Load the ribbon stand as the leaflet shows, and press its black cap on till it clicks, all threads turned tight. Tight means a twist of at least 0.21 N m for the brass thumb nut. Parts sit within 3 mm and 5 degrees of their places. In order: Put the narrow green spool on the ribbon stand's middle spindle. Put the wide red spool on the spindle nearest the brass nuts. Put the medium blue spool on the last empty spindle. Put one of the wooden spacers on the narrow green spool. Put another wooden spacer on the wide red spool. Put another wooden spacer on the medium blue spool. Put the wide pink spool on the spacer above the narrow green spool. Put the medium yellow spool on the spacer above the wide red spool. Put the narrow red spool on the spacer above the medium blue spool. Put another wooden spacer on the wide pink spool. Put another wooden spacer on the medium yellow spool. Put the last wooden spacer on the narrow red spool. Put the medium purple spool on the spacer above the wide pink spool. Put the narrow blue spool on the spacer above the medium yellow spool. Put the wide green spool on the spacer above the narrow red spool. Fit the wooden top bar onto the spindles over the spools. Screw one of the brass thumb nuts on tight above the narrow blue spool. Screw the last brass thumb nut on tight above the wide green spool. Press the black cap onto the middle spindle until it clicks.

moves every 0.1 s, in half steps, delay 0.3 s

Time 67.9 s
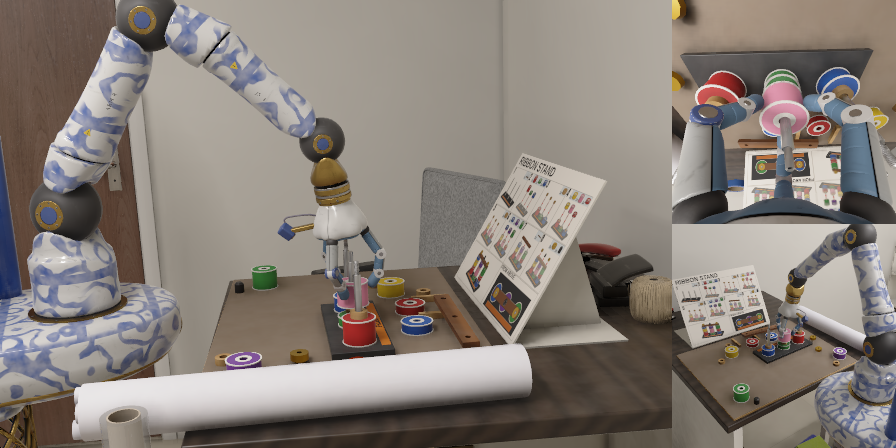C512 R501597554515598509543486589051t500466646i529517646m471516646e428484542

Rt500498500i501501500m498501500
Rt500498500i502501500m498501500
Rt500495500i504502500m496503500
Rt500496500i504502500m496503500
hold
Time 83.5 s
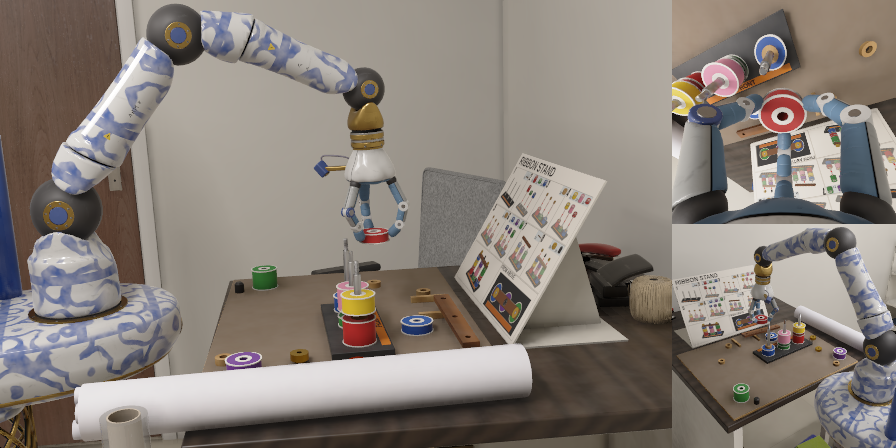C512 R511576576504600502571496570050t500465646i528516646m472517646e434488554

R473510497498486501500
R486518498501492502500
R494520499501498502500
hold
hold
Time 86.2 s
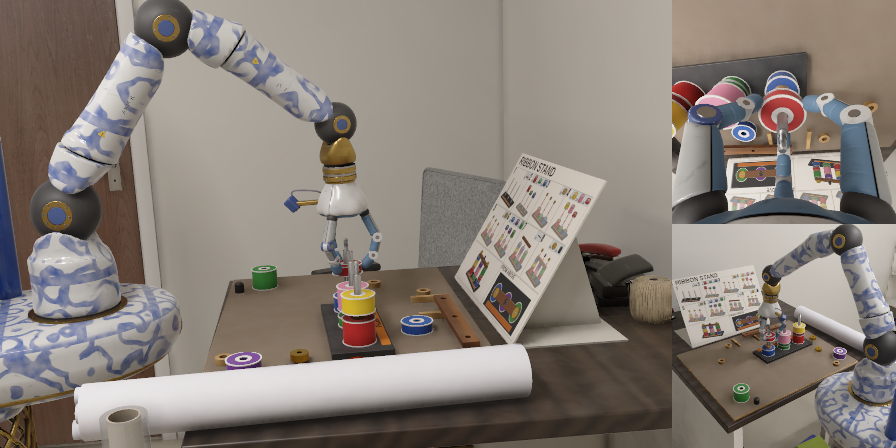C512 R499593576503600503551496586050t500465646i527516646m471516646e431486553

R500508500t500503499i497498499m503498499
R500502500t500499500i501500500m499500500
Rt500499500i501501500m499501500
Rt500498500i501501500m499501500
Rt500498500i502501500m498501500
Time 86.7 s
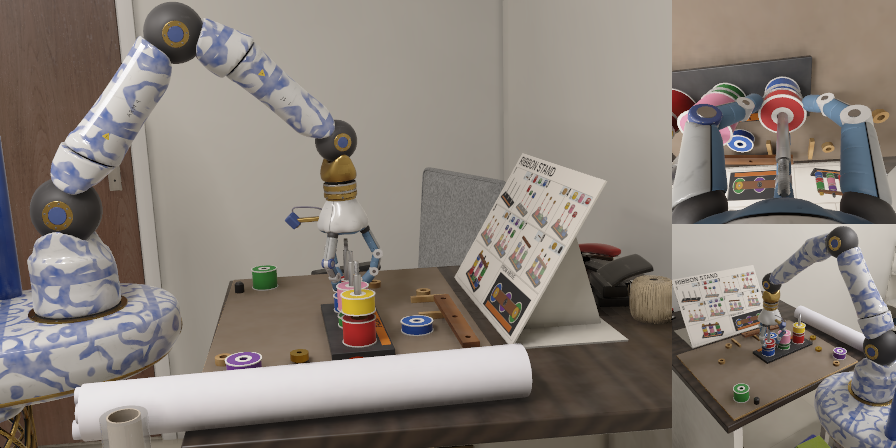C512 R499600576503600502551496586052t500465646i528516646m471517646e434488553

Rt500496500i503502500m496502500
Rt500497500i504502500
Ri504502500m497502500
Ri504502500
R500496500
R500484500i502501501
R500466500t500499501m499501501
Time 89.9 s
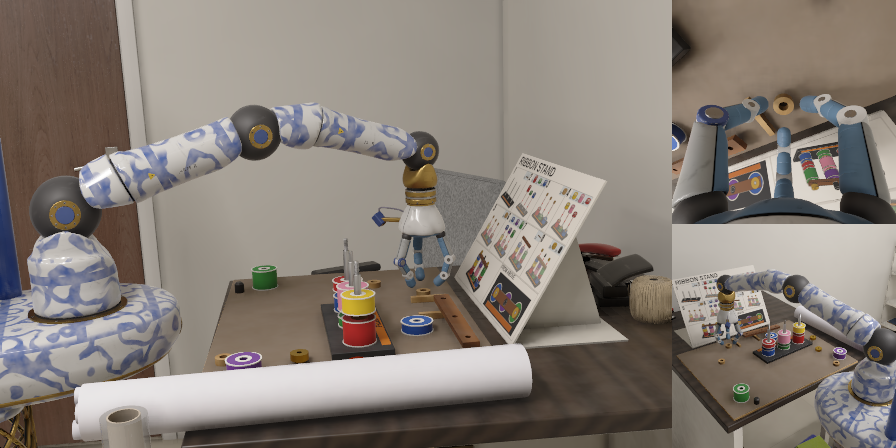C512 R536610602500600501583500556042t500471646i525515647m475515647e461531573

Rt500505498i493496497m507496497
Rt500507497i490495496m509495496
hold
Rt500504499
R500498500i496498499
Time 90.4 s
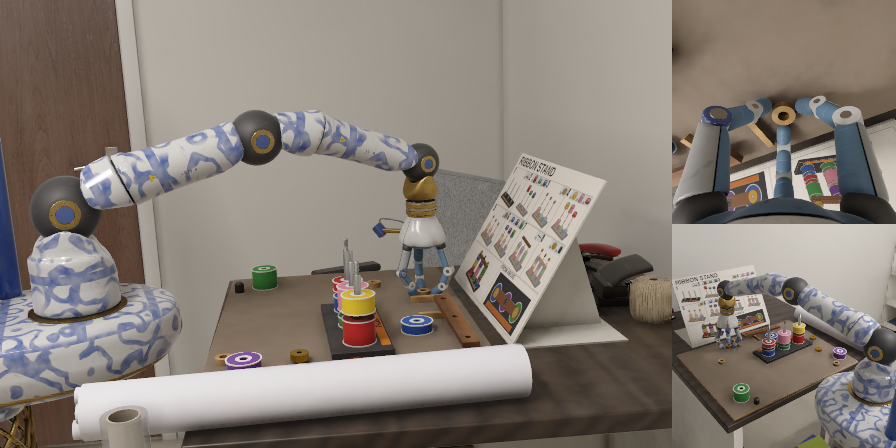C512 R536615602500600501583499556029t500476645i519511645m481511645e462533573

R498492497
R494480492
R483464477500494500500
R469450461500488500500
R458440446500482500500e468406454
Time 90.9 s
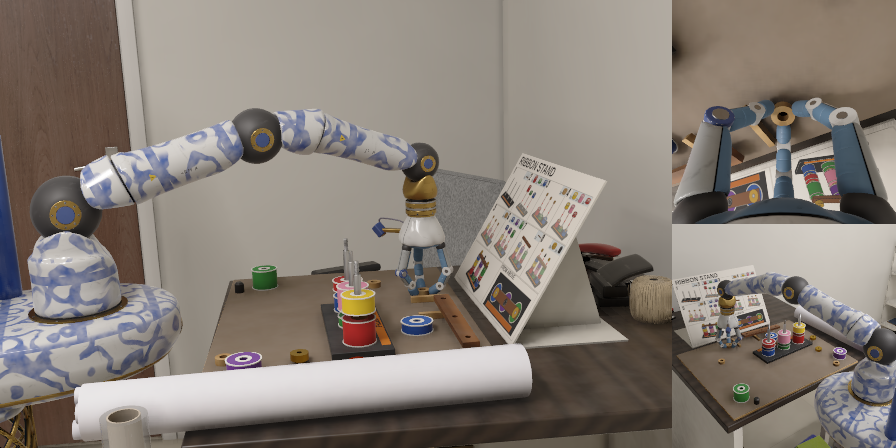C512 R536614602500600501583499556024t500479645i517509645m483509644e462533573

R455436439500478500500m504498499
R453436436500476500500
R450436435498476501500
R451436434500478503500
R451438434500478503500
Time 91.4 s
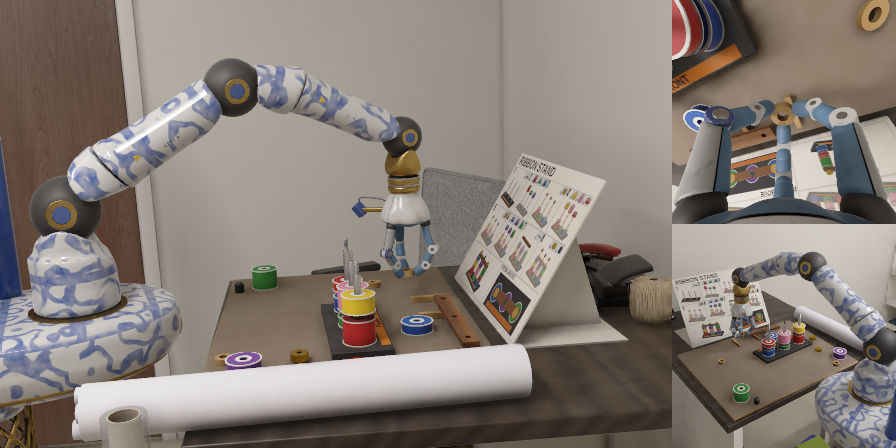C512 R525597587501600502572498570024t500479645i517509645m483509644e452506560

R450440432498476501500
R450442432498476501500
R450446432500478503500
R453454433500478503500
R458472439500484503500
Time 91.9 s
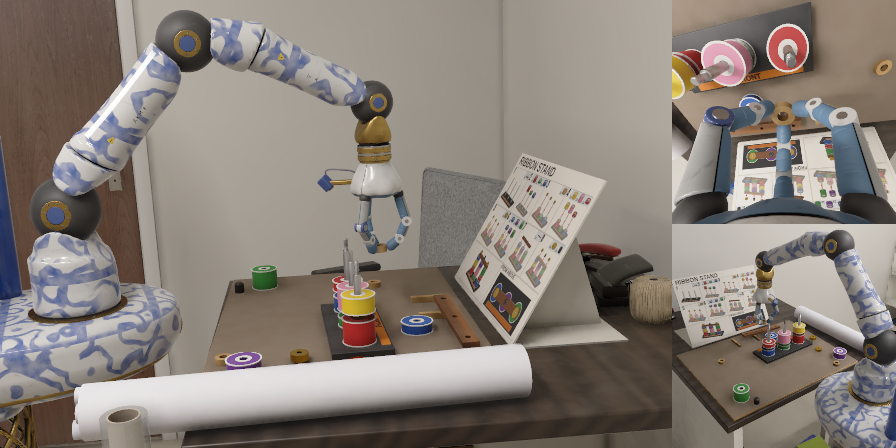C512 R511580569502600501555498584024t500479645i517509645m483509645e436489549

R464492452498490501500
R480508473
R492514489
R499512496500500503500
hold
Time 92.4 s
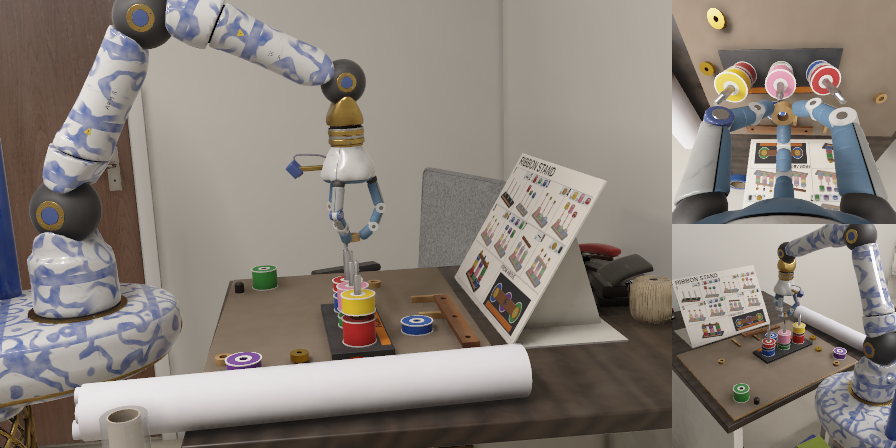C512 R501574555501600501544498590024t500479645i517509645m483509645e425483544

Ri496497498
hold
hold
R501506502
R502516503
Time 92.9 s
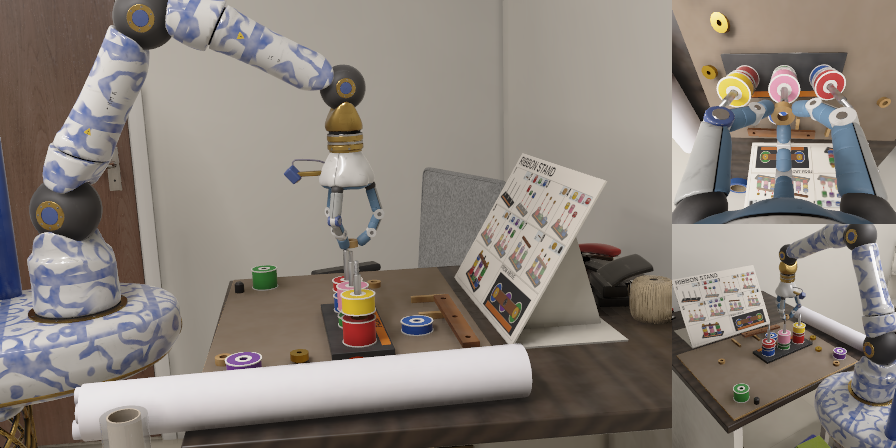C512 R501576554500600501543499590024t500479645i517509645m483509645e426483544

R502528503
R501534502
R500528500
R497518500
R499508498
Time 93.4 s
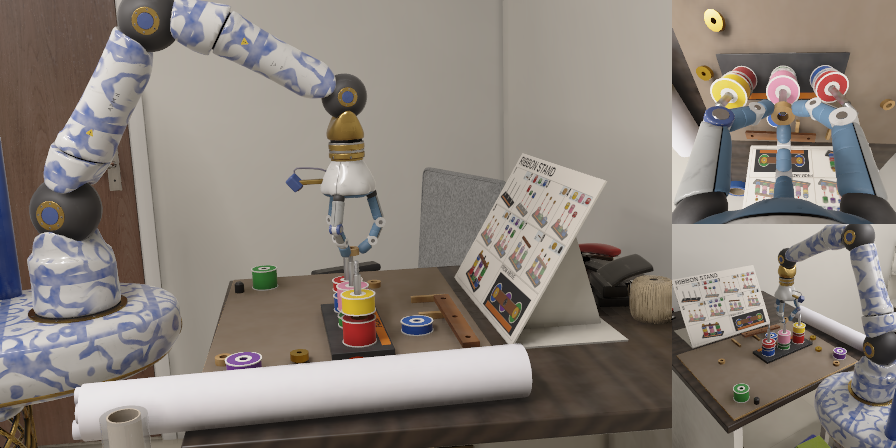C512 R501581555500600501543499590024t500479645i517509645m483509645e427484544

R500502500
hold
Ri495498498
R500502500
R500510500
R500520500i496498498
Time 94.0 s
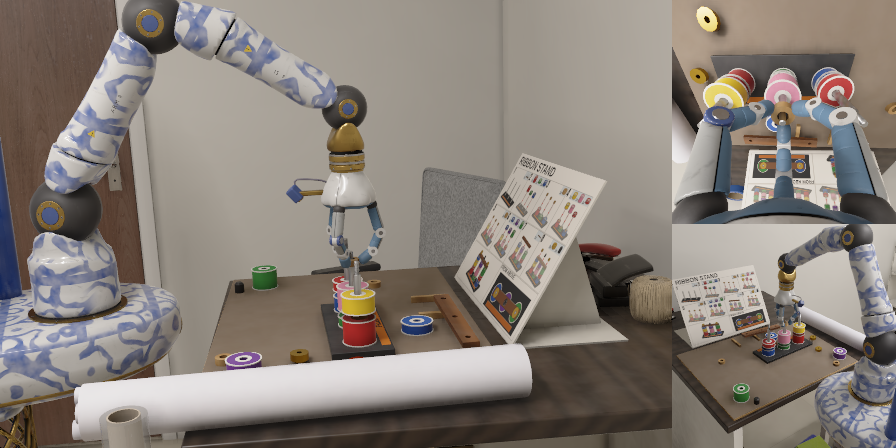C512 R501585555500600501544499590024t500479645i517509645m483509645e429485544

R500530500
R500534500
R500526500
R499518498i497498499m503498499
Rt500501500i499499500m501499500
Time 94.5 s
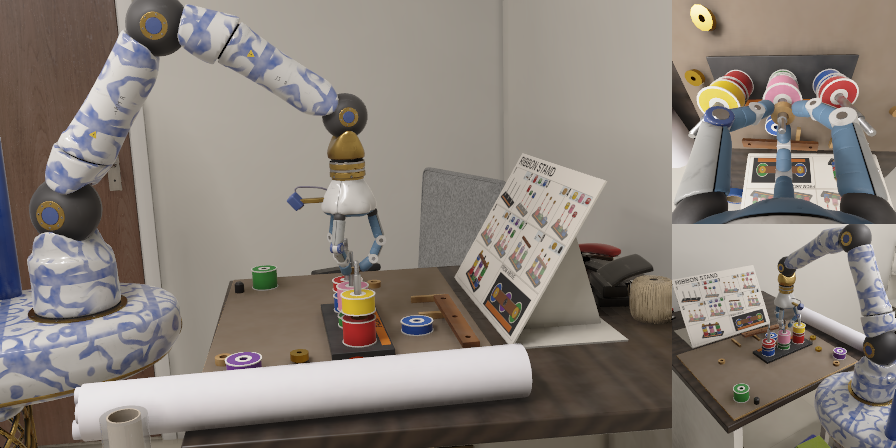C512 R501589555500600501544499590024t500479645i516509644m483509645e431486543

R500502500t500499500i501500500m499500500
Rt500498500i501501500m499501500
Rt500498500i502501500m498501500
hold
R500496500i502501500m498501500
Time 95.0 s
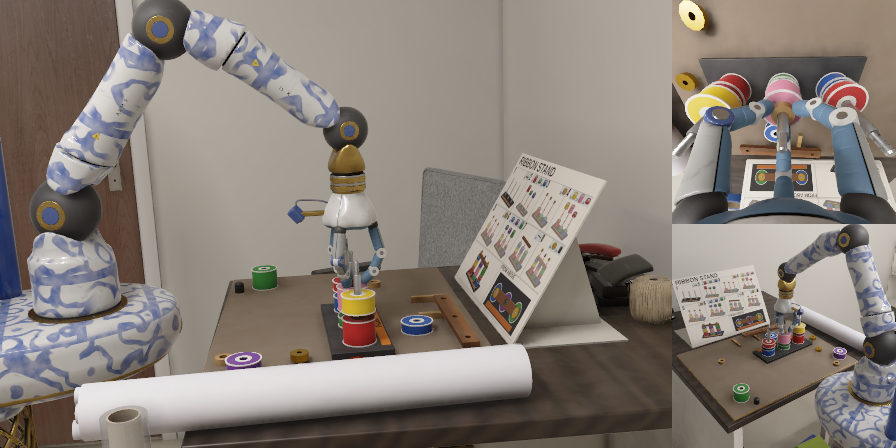C512 R501593554500600501544499590025t500478645i517510645m483510645e433487543

R500482500t500498501i503502501m497502501
R499464498i504502501m497502501
R491436494t500497501i503502501m497502501
R479418488t500496501i504503501m496503501
R452432476
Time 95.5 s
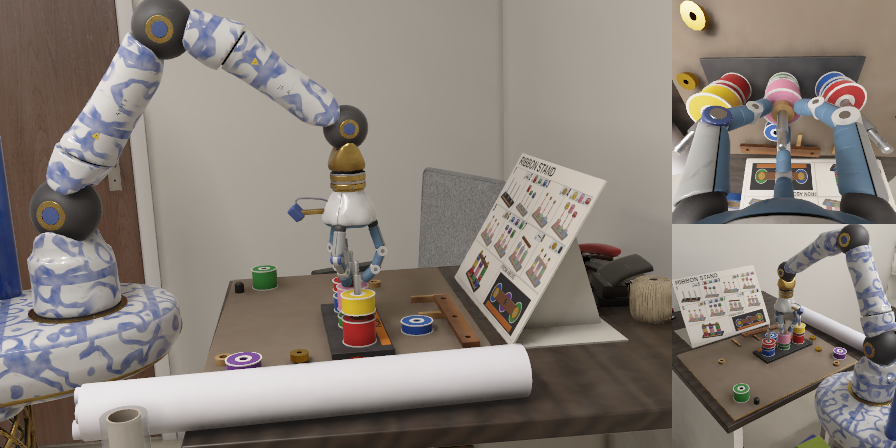C512 R501591554500600501544499590031t500476646i520511645m479511645e431486543

R431460464
R421498456t500499500
R416530453
R417550454
R421558456
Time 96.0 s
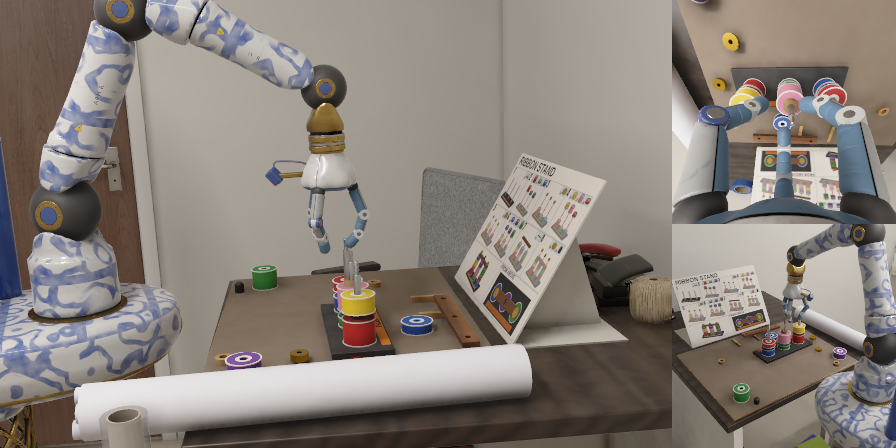C512 R489575548501600501543499590041t500471647i524514646m475514647e413477543

R422560458
R425560459
R426560460
R426560460
R435554466
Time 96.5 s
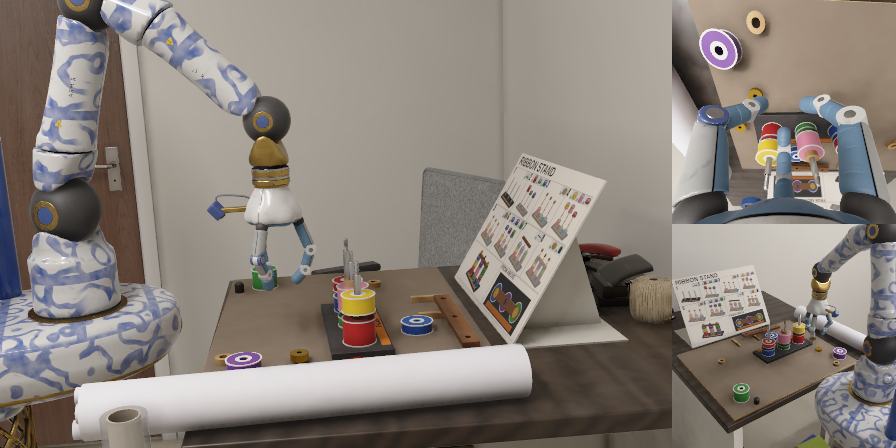C512 R467590535501600501543499590041t500471647i525514646m475514647e404474542

R450544472
R468530484
R483518490
R492510496
hold
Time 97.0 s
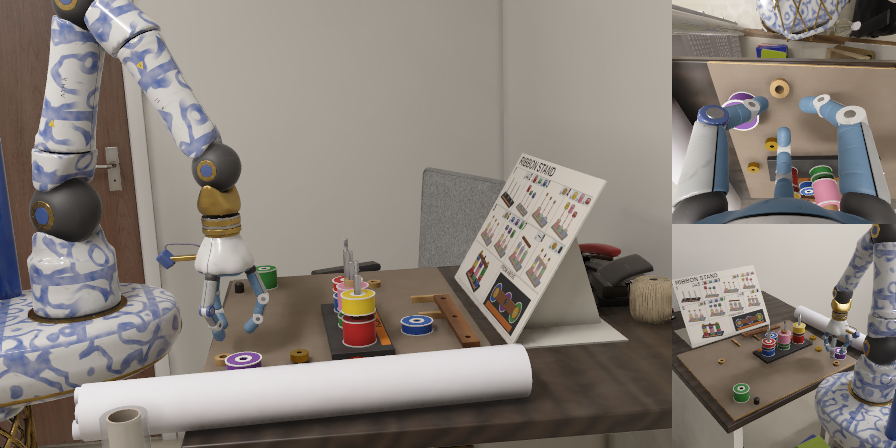C512 R451604526500600501544499590041t500471647i525515646m475514647e405475539

hold
hold
R500508500
R500516500
R500526500
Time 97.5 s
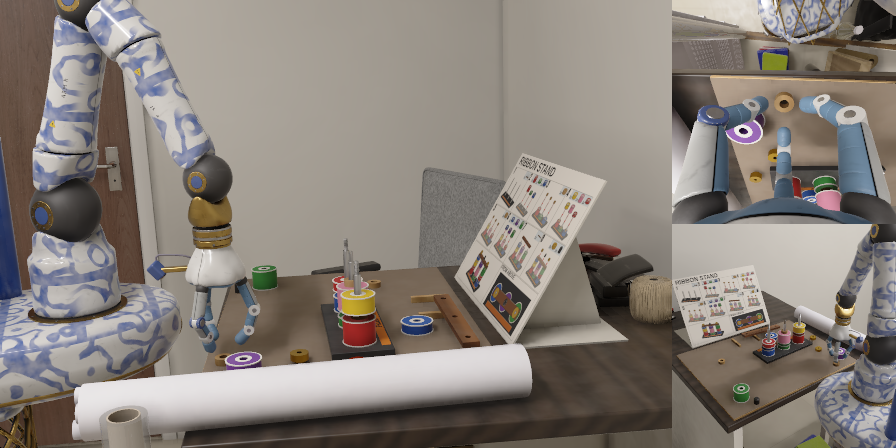C512 R448607525500600500544500590041t500471647i525515646m475514647e406475538

R498530501t500503500i498499500m502499500
R500526500t500502499m502499499
R500518500t500505498i494496498m506496498
R500508500t500503500i497498500m503498500
Rt500502499i497498499m503498499
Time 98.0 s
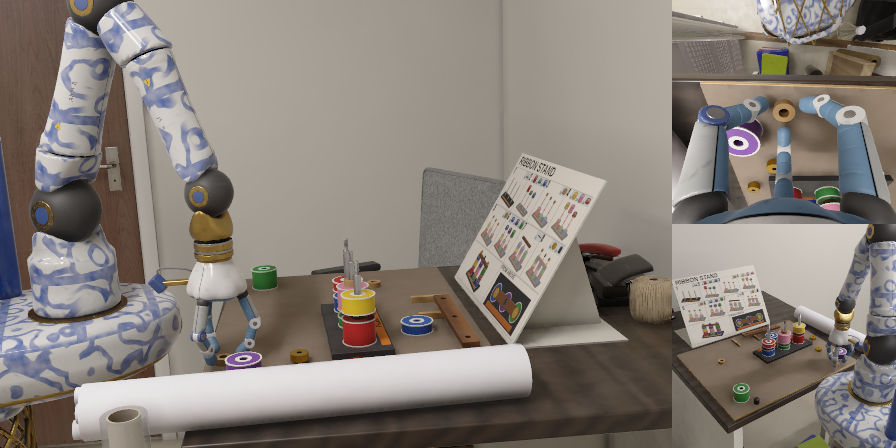C512 R448613525500600500544500590039t500473647i523514646m476514646e413478535

Rt500505499i494497498m506497498
Rt500506498i493496497m507496497
R502496499
R503486500t500504499i496497499m504497499
R517472503m504497499
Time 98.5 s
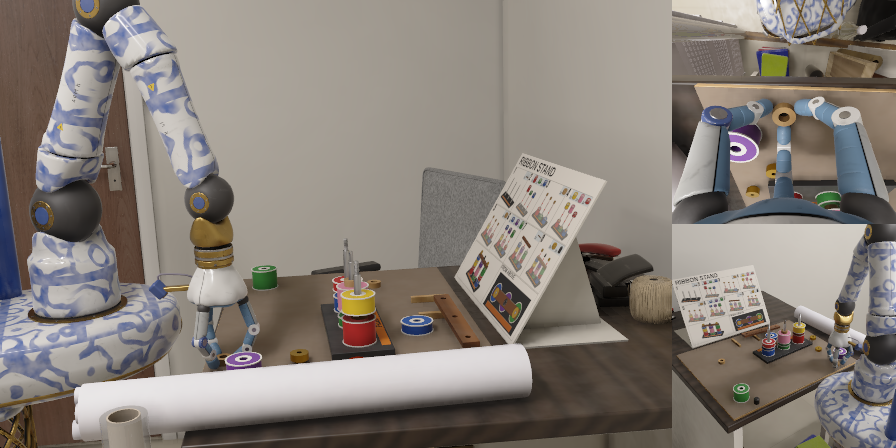C512 R448615525500600500544500590027t500478645i518511645m482511645e414478535

R536458506t500504499i496497499
R555448507i495497498m505498498
R566440509
R573436508
R573438508
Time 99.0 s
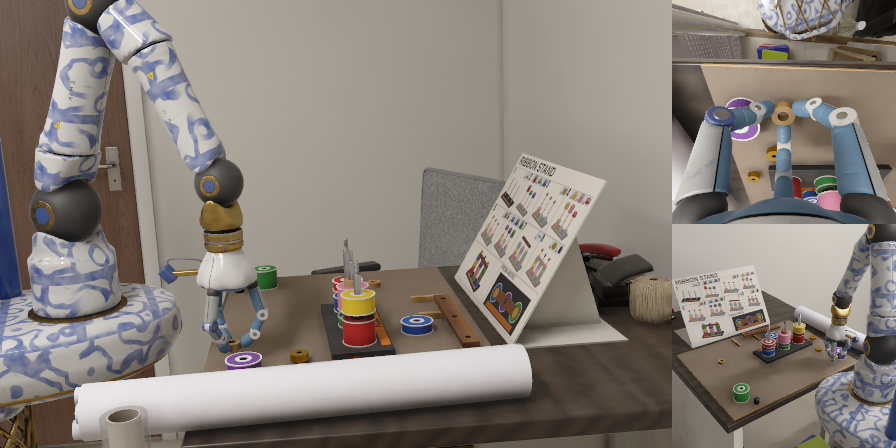C512 R456605526500600500544500590023t500479645i517510645m483510645e410476538

R574438510m504497498
R574438510
R576438509
R577438510
R577444510
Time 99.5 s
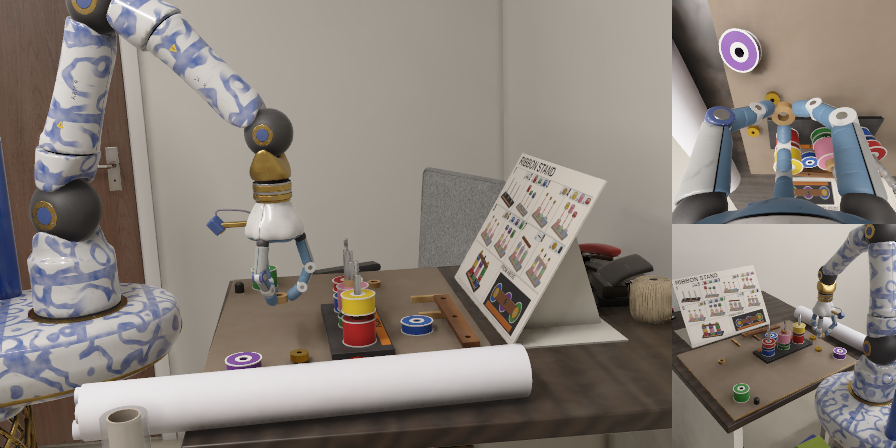C512 R476588529500600501544500590023t500479645i517510645m483510645e411477540

R579450509
R573464508
R560486508
R541504505
R521514502
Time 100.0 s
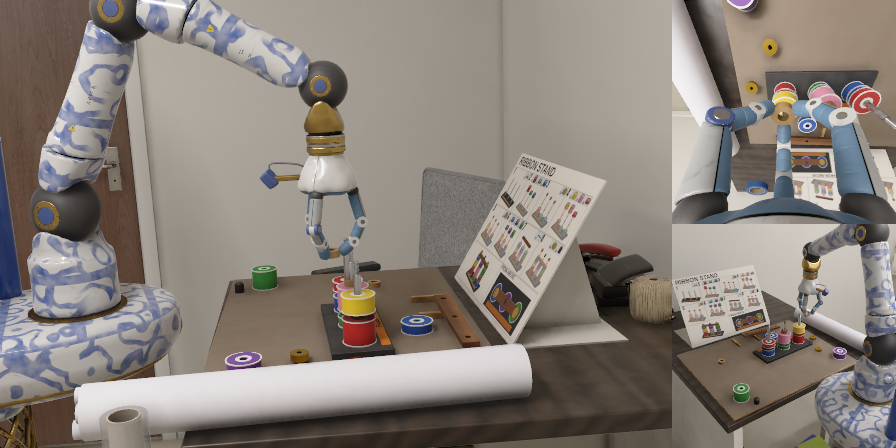C512 R497573532500600501543500590023t500479645i517510645m483510645e421481539

R506514501
R500508500
hold
hold
hold
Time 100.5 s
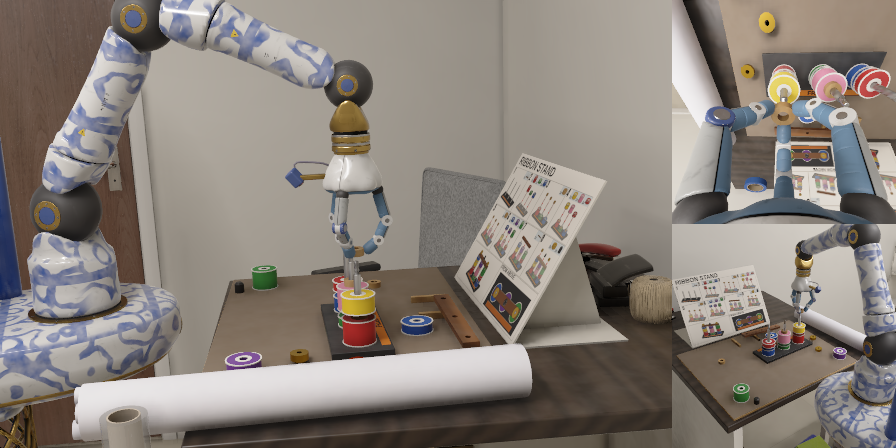C512 R503575533500600501543499590023t500479645i517510645m483510645e427484538

hold
R501508502
R501518502
R500530500
R500536500
R500530500
R500522500
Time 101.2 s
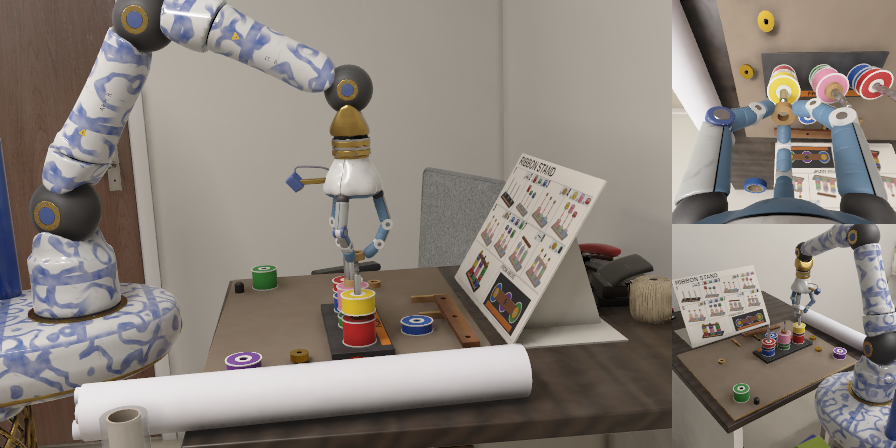C512 R503577533500600501543499590023t500479645i517510645m483510645e427484538

hold
R500502500
hold
hold
R500514500e504504492
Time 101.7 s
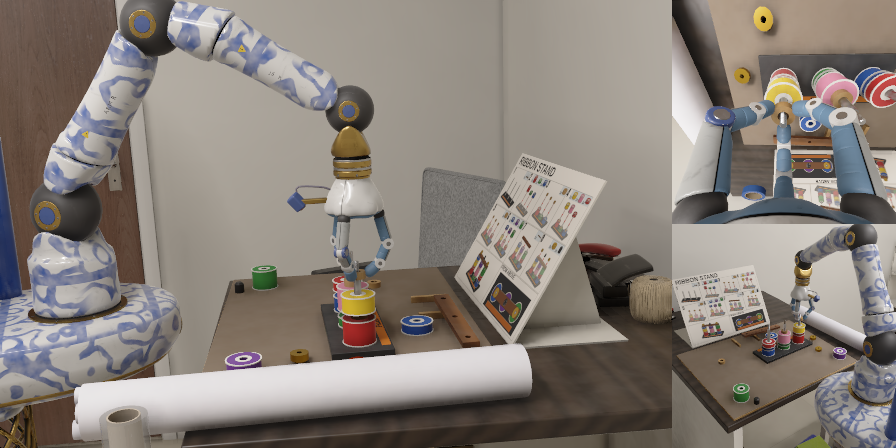C512 R503584533500600501543499590023t500479645i517510645m483510645e430486538

R500528500
R500528500
R500522500t500503499i496499498m503498499
R500512500t500501500i499500500m501499500
R500504500t500499500i501500500m499500500
Rt500499500i502500500m499501500
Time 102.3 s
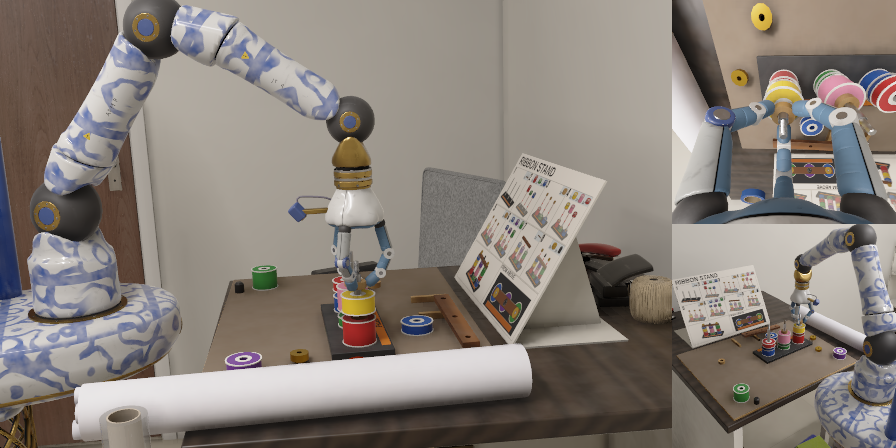C512 R503589533500600501543499590023t500479645i517510645m483510645e431487537

Rt500498500i502501500m498501500
Rt500498500i502501500
Ri502501500
Rt500498501i503502501m497502501
R500496500t500497501i503502501m497502501
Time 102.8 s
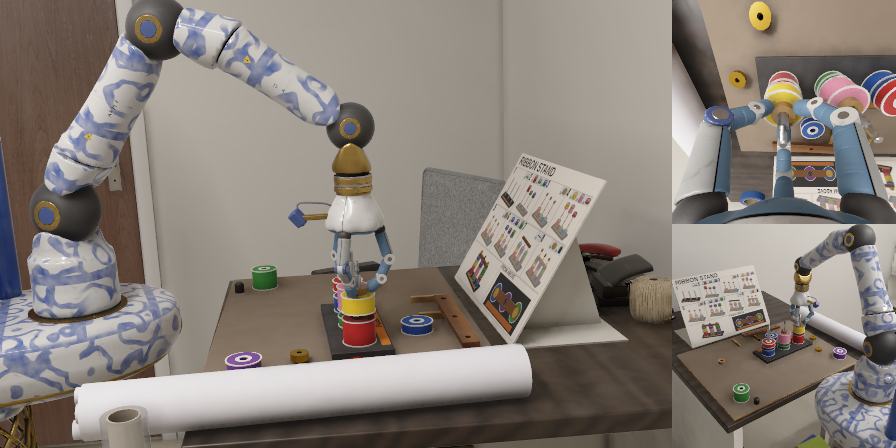C512 R503591533500600501544499590028t500477645i518511645m481511645e432487536

R500484500i503502501m497502501
R500468503
R502444516m498501501
R503426535t500497500i503502500m497502500
R508432561
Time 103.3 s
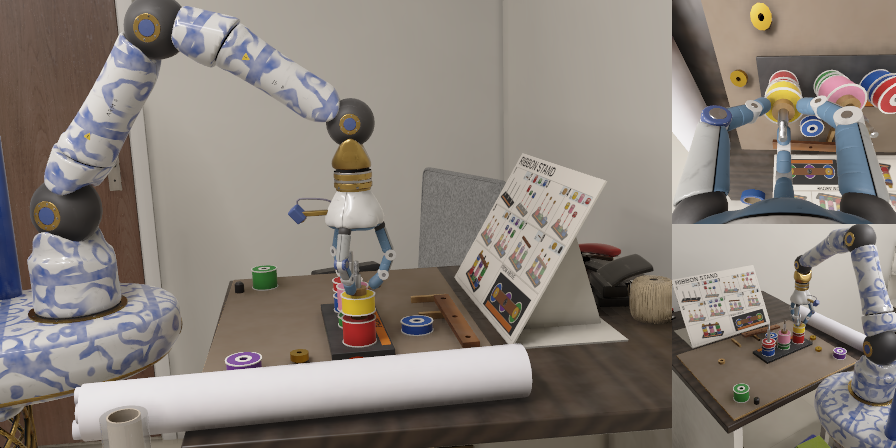C512 R503588533500600501544499590035t500474646i522513646m478512646e431487537

R512452583m498501500
R513474595
R511492599
R512504601
R512512601
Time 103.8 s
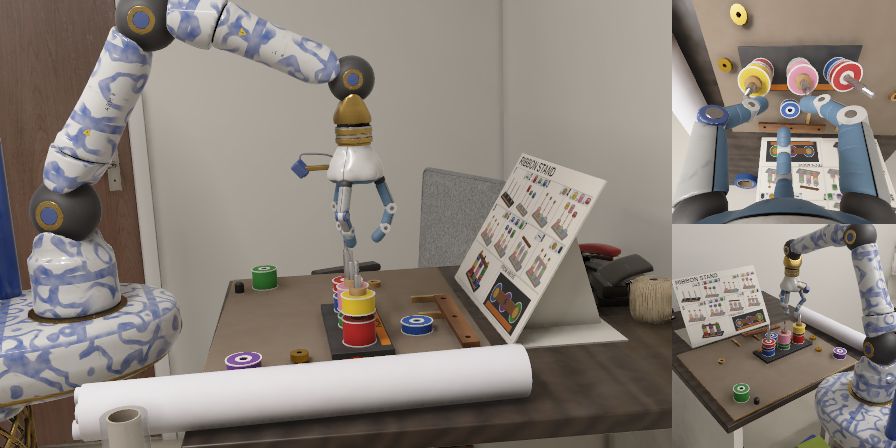C512 R505572551500600501543499590042t500471646i525515646m475514646e428484544

R512520601
R512524601
R511526599
R511530596
R512534593
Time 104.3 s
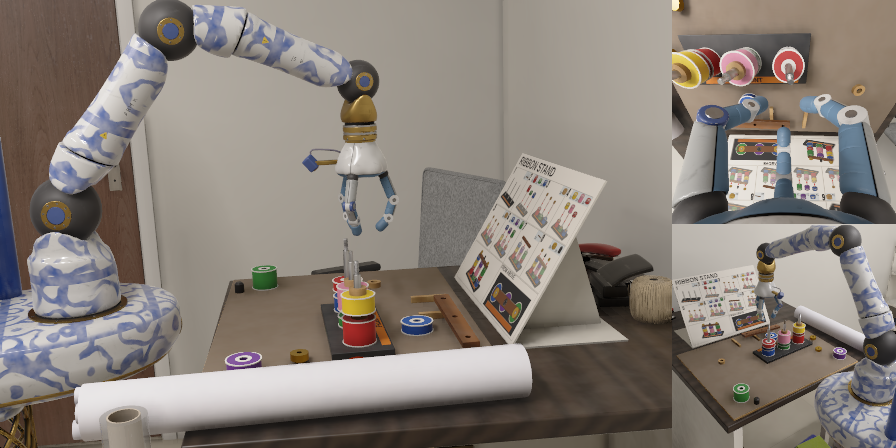C512 R508575577500600500543500590042t500471646i525515646m475514646e433487552

R512540593
R510546592
R508552586
R509562576
R507568564
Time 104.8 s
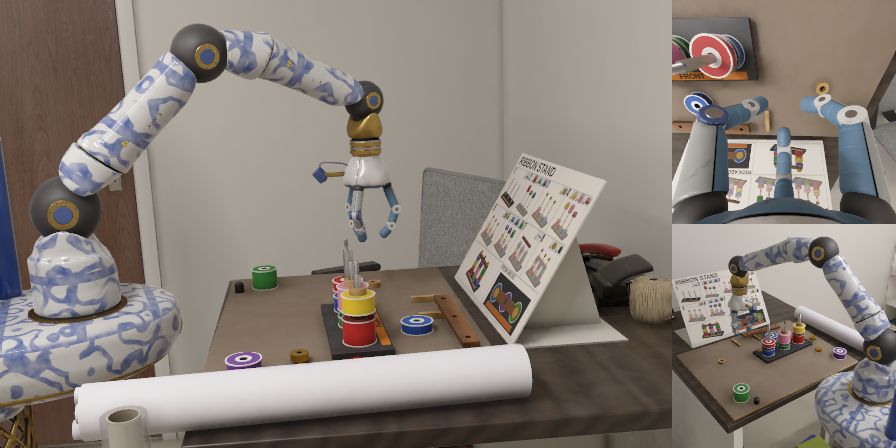C512 R511585604499600500544500590042t500471646i525515646m475514646e442497564

R506566545
R505558526
R501542512
R501526502
R499512498
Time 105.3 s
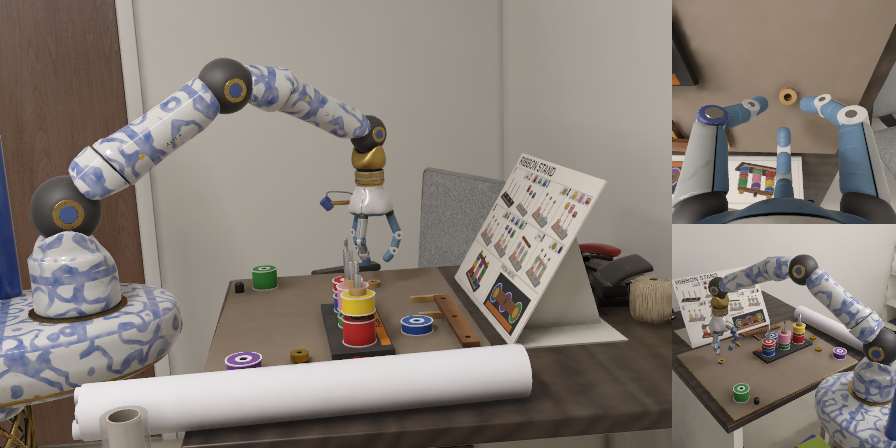C512 R512604622499600500544500590042t500471646i525515646m475514646e450512577

hold
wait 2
R500500500
R500508500
R500520500502500499500
R500528500t500505500i497498500m504498500
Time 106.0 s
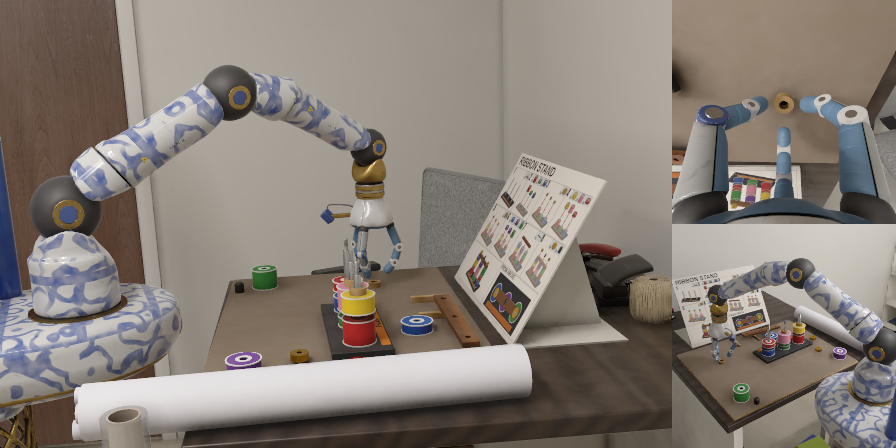C512 R512608622500600501544499590042t500471646i525515646m475514646e451514578

R500528500
R500520500m504498500
Rt500501500i500499500m501499500
Rt500504499i495497499m505497498
Rt500507497i491495497m509495496
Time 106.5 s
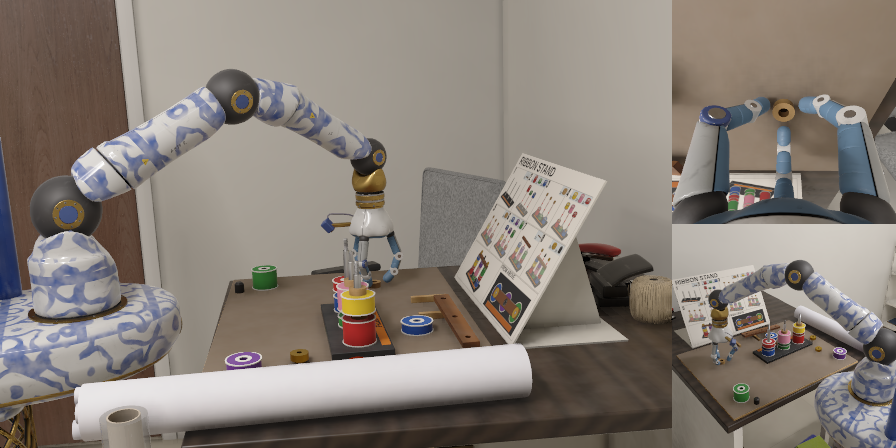C512 R512613622500600502544499590037t500474646i523514646m477513647e452516578

hold
Rt500505499m506496498
Rt500504499i495497498
R499498498
R499486496
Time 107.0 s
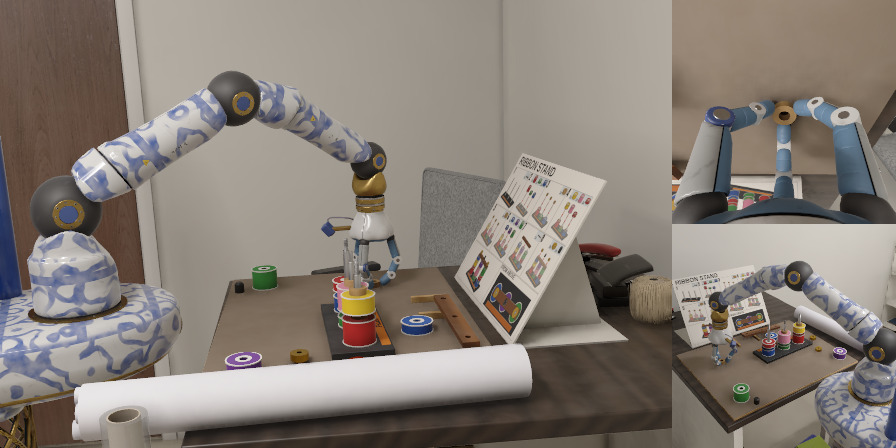C512 R512614622500600502544498590024t500480645i518510645m483510644e452516578

R497468490
R490450470
R485434449
R481428437
R479428431498500501500
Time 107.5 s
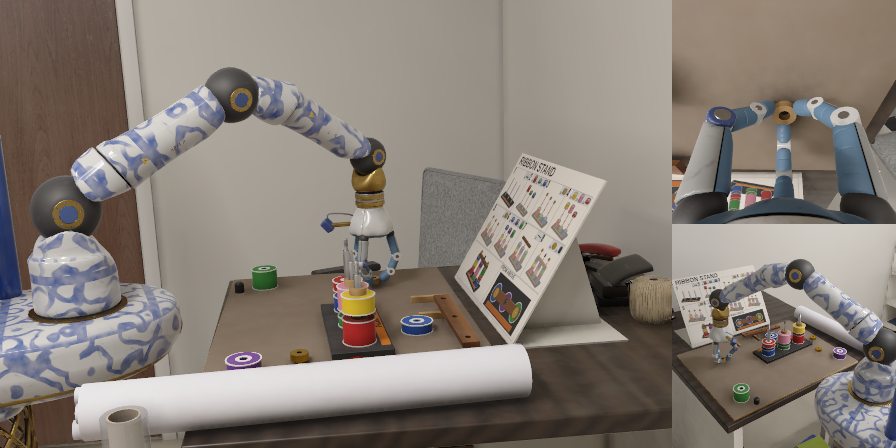C512 R512611621500600502544498590024t500480645i518510645m483509645e451514577

R477430428
R477432425
R477432425
R478432427
R477436425
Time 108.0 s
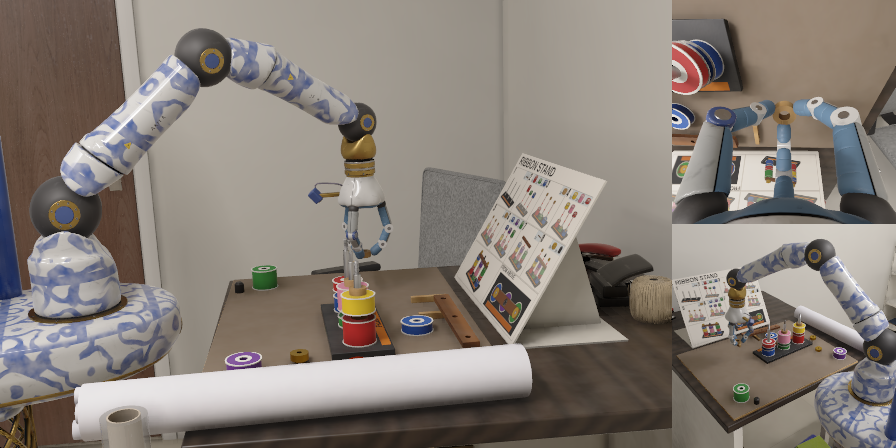C512 R507592604501600502543498590024t500480645i518510645m483509645e442497565

R479446424
R480468433
R484490447
R491508467
R498516487498500501500
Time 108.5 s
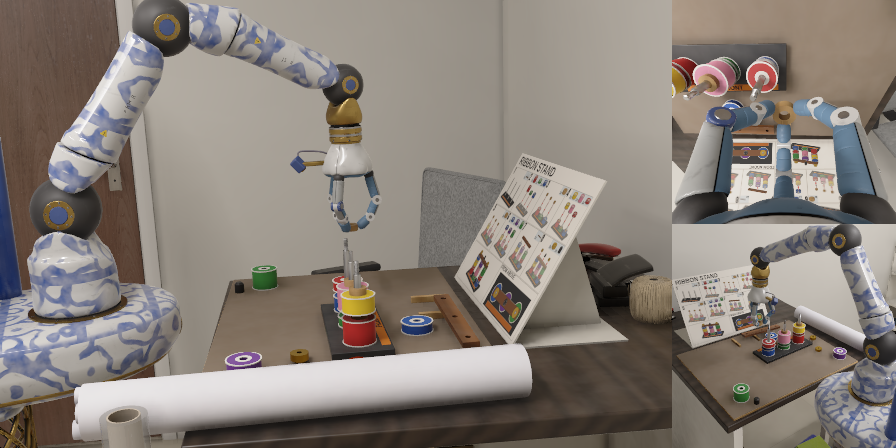C512 R501574581501600502543498590024t500480645i518510645m483509645e427483553

R500512497
hold
hold
hold
hold
